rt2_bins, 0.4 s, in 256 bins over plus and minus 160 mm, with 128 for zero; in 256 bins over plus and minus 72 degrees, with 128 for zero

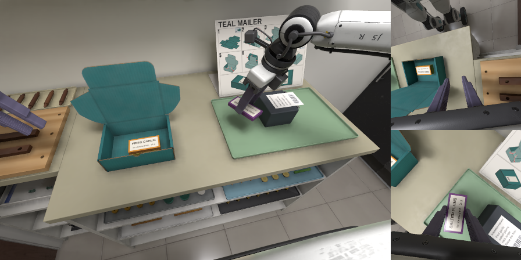R 527 -264 964, 22 12 -97, 50 -87 1, 50. L 515 332 1013, 0 -34 -94, -1 94 -34, 34. Base. Head -12 50. Camera 145 -16 1345, 63 -13 -77, -21 -98 0

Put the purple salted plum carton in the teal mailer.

0 110 224 128 128 127 164 157 128 128 128 128 128 128 187 128 128 128 128 128
